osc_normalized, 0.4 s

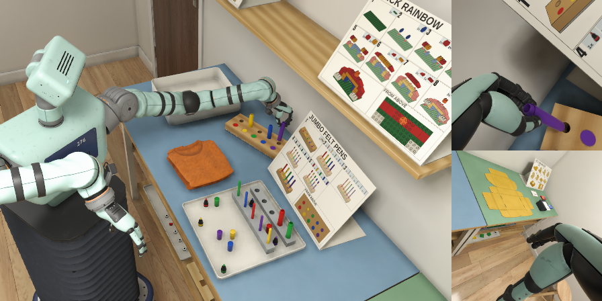R 478 -144 1187, 0 0 -100, 100 0 0, 81, tips 13 -10 103, 18 89 104, 3 90 105. L 408 764 926, 0 0 -100, -63 -78 0, 11, tips 13 -28 104, 19 -54 106, 4 -49 105. Base. Camera 1005 -553 2064, -41 62 -67, 81 58 5

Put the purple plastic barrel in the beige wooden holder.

[0.000, 0.000, 0.000, 0.000, 0.000, 0.000, -1.00, 0.000, 0.000, 0.000, 0.000, 0.000, 0.000, 0.000, 0.000, 0.000, 0.002, 0.002, -0.112, 0.000, 0.000, 0.000, 1.00, 0.000, 0.000, 0.000, 0.000, 0.000, 0.000, 0.000, 0.000, 0.000, 0.000, 0.000, 0.000]
